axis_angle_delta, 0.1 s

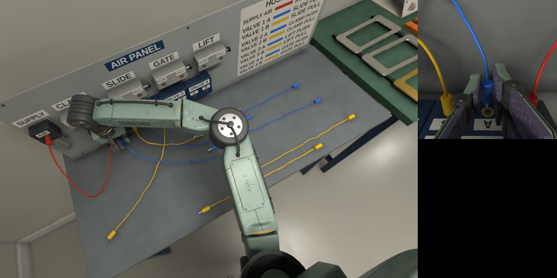R 801 202 99, 17 0 -98, 1 100 0, 13. Base. Camera 338 38 753, 42 -15 -89, -48 -88 -8

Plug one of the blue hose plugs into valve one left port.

position: 0.6 0.1 0.0; rotation: -0.43 -0.86 0.27 0.1; gripper: 0.0
base: 0.0 0.0 0.0
